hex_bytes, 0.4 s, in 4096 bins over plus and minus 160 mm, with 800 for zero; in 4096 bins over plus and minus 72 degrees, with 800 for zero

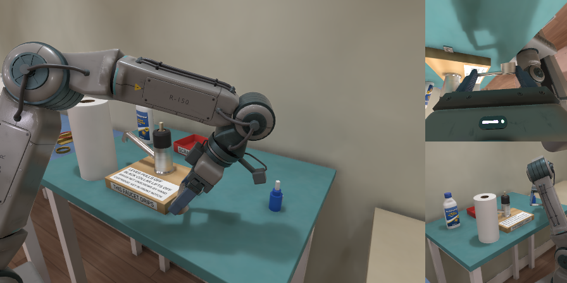R -61 309 460, -59 80 11, -16 1 -99, 85. Camera 385, 0 38 92, 100 -1 0

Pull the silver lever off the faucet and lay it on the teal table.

9C980382F94A64C940510
